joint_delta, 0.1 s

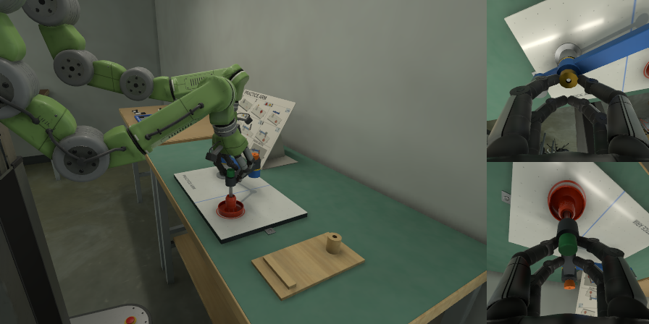R joints -6 -4 29 92 151 121 18, 531 -93 129, 28 25 -93, -66 75 0, 19, tips 18 -17 147, 18 18 147, -18 15 146, -18 -14 146. L joints -8 13 49 37 123 145 -147, 538 131 121, -20 3 -98, -14 -99 0, 24, tips 19 20 146, 18 -19 146, -18 -7 142, -18 7 142. Torso joints 827. Base. Camera 311 -795 461, 30 88 -38, 95 -31 2

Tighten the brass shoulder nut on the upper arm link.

R501514469521500503500485t500528486i500459477m500465479r500534479 L494487546445515453432501t500501500i500499500m500499500r500501500 T502 B500500500
